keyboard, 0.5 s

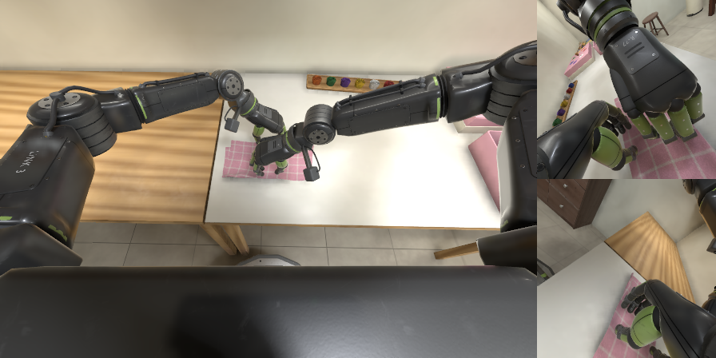R 3 538 311, 0 100 8, -100 0 2, 29, tips 15 25 124, 21 68 126, 4 68 125, -13 69 122, -28 71 109. L 2 537 406, -2 100 -3, -100 -2 1, 29, tips 15 -25 124, 21 -69 125, 4 -68 125, -13 -69 122, -28 -71 109. Base. Head 0 62. Camera 568, 0 88 47, 100 0 0

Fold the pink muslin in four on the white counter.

R> a1 f12 w1 L> f11
